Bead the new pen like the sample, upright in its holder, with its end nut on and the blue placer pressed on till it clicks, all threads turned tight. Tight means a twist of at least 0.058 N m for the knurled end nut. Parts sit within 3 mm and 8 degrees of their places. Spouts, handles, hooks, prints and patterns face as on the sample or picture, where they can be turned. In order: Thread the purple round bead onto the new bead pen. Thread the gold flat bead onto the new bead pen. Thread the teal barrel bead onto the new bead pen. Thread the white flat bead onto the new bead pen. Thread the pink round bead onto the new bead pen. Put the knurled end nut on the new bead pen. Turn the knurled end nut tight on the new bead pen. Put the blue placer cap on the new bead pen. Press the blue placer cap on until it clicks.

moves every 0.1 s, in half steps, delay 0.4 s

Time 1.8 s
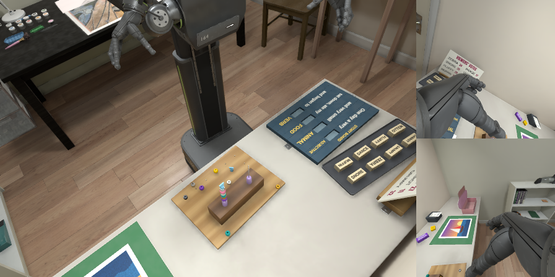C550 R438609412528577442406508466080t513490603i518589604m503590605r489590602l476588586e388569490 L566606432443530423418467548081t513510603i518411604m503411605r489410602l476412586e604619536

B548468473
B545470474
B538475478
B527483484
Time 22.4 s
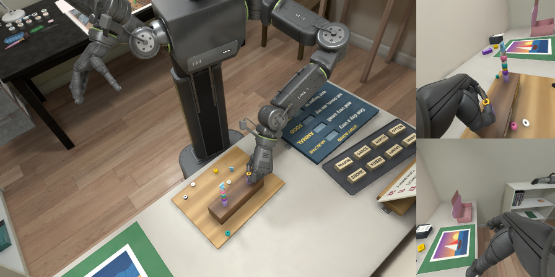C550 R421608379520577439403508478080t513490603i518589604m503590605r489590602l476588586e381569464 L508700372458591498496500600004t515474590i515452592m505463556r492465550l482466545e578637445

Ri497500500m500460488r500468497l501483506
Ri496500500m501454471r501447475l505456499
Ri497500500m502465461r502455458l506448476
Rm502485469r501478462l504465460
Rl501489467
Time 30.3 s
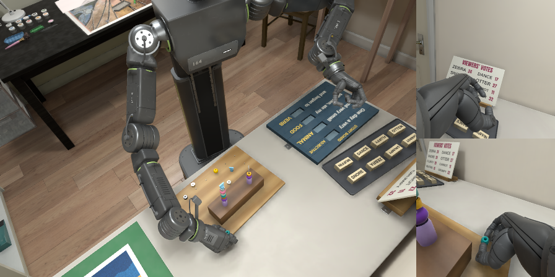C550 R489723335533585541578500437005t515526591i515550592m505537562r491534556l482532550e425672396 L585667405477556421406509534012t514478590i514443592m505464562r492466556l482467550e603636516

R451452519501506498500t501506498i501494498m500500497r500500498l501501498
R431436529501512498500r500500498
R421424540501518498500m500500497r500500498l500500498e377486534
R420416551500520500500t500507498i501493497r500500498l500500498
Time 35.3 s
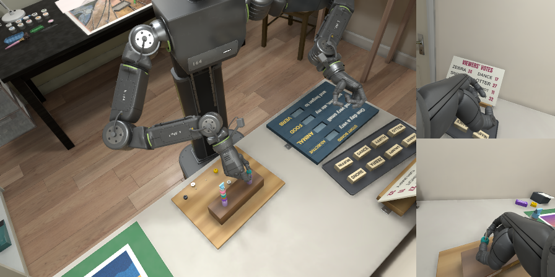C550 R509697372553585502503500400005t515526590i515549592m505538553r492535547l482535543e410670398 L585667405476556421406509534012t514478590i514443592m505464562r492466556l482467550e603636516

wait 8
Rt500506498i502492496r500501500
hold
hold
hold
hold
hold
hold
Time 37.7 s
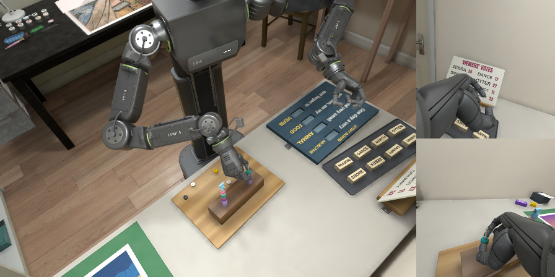C550 R508697372553585502503500400007t515525590i516550592m505538553r492536547l482535543e408669398 L585667405476556421406509534012t514478590i514443592m505464562r492466556l482467550e603636516

R464454510503520508500m500500505r500499503e496350434
R465452503504524511500i499501500m500500505r500498505l501498504e514306429
R463446489505530513500m500499504r500499503e528290442 L499500502
R463438476504534515500m500499504r500501503l500500502e541294464
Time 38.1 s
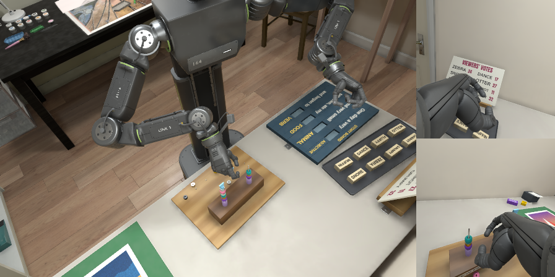C550 R499691373550587498495501400013t514520590i515556592m505537555r492536548l482535544e402661396 L585667405477556421406509534012t514478590i514443592m505464562r492466556l482467550e603636516

R470434457505538518500r500500502l500500501e548324483
R477434438505542518500l500500502e555354497
R483444430505540518500e556384504
R487454430504534515500r500499501e551406509
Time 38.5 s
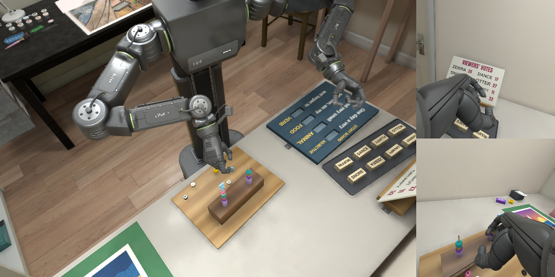C550 R493681371543590492477502403013t514521590i515557592m505536562r492535553l482533548e406629385 L585667405477556421406509534012t514478590i514443592m505464562r492466556l482467550e603636516

R488468441503526512500e540434508
R490480455503520508500e531456506
R492488474r500500501e522472504
R496494485501506503500e518480504
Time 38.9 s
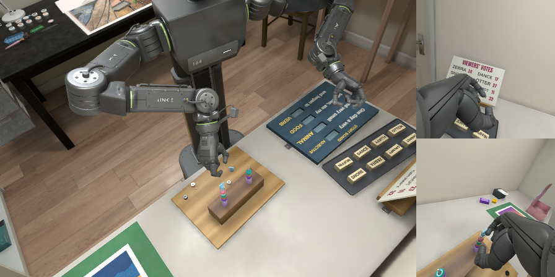C550 R490673361533594487458502409013t514521590i515557592m505536562r492534554l482533550e414607385 L585667405477556421406509534012t514478590i514443592m505464562r492466556l482467550e603636516

R496496494499502502500e512488503
hold
R497498501
hold
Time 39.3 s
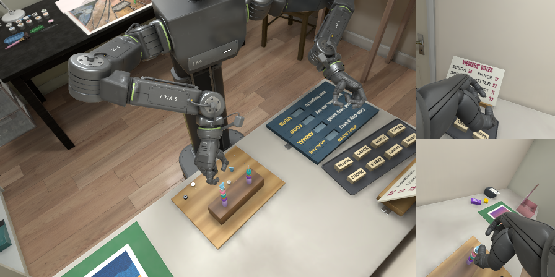C550 R489670354528595486450502413013t514521590i515557592m505536562r492534555l482533550e418600386 L585667405477556421406509534012t514478590i514443592m505464562r492466556l482467550e603635516

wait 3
B498505497
B493516489
B488530480
B483543473
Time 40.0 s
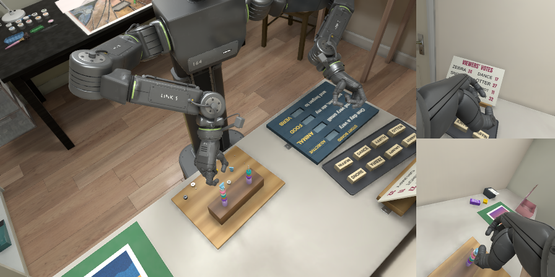C550 R488670354527595485450501414013t514521590i515557592m505536562r492534556l482533550e419600387 L585667405477556421406509534012t514478590i514443592m505464562r492466556l482467550e603636516

B480552468
B478557465
B478557464
B479554465
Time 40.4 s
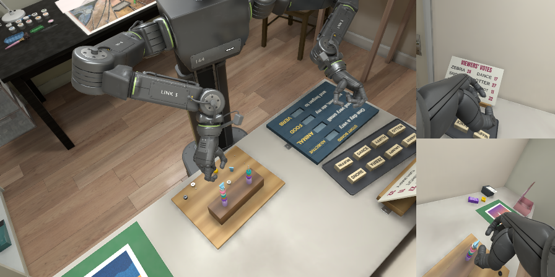C550 R489670364527595484444501417013t514521590i515557592m505536562r492534556l482533550e421599398 L588667409472556422409509540012t514478590i514443592m505464562r492466556l482467550e612636518

B481547469
B485537476
B490525484
B496511493
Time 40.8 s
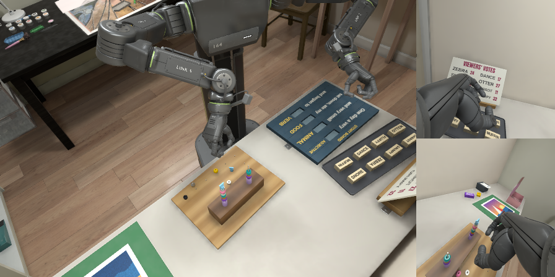C550 R494670379525595481437501422013t514521590i515557592m505536562r492534556l482533550e429600422 L597667415464556425413509548012t514478590i514443592m505464562r492466556l482467550e631636521

hold
hold
hold
hold
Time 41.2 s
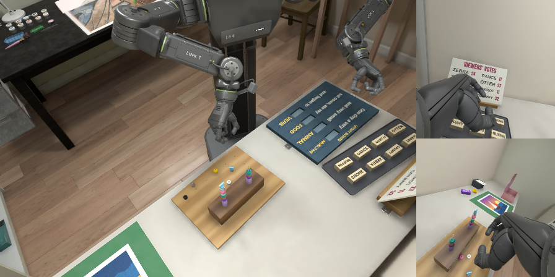C550 R496670388524595480433501426013t514521590i515557592m505536562r492534556l482533550e434600434 L601667418461556427415509552012t514478590i514443592m505464562r492466556l482467550e641636522

hold
hold
hold
hold
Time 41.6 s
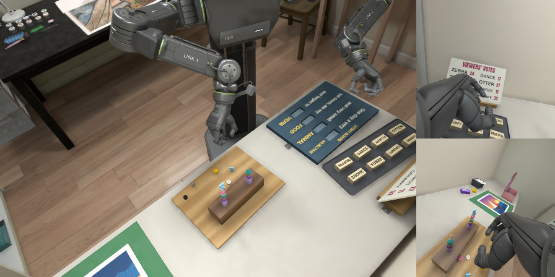C550 R495670387524595480433501426013t514521590i515557592m505536562r492534556l482533550e434600433 L600667417461556427415509552012t514478590i514443592m505464562r492466556l482467550e640636522

hold
hold
hold
R497512501i500501499
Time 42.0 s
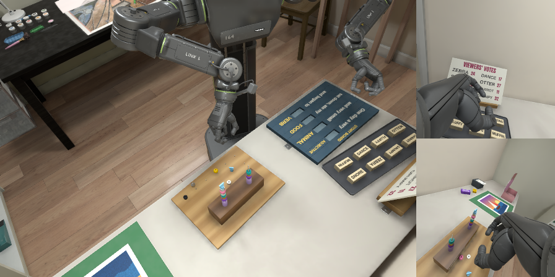C550 R496670387524595480433501426013t514521590i515557592m505536562r492534556l482533550e434600433 L600667417461556427415509552012t514478590i514443592m505464562r492466556l482467550e640636522

R492530498
R486560498
R478586494500502500500e506544483
R474608494501506503500e510554478
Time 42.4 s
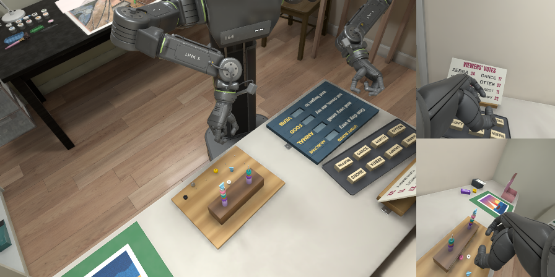C550 R496671387524595480433501426013t514521590i515557591m505536562r492534556l482533550e434600433 L600667417461556427415509552012t514478590i514443592m505464562r492466556l482467550e640636522

R472620493501508503500e523562475
R475626492501510503500e530570474
R480624490501510503500
R486608491501508503500
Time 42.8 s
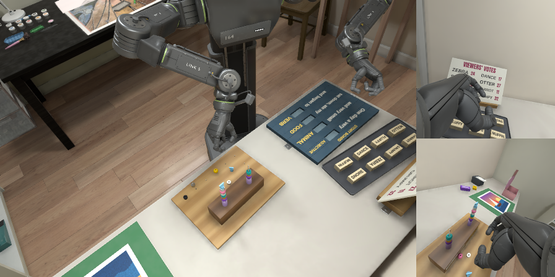C550 R493684386523595480432501427013t514521590i515558591m505536562r492534556l482533550e435606431 L600667417461556427415509552012t514478590i514443592m505464562r492466556l482467550e640636522

R490590493501508503500e519576487
R494564495e508564493
R495546497e506544496
R496526498500502500500e508522497
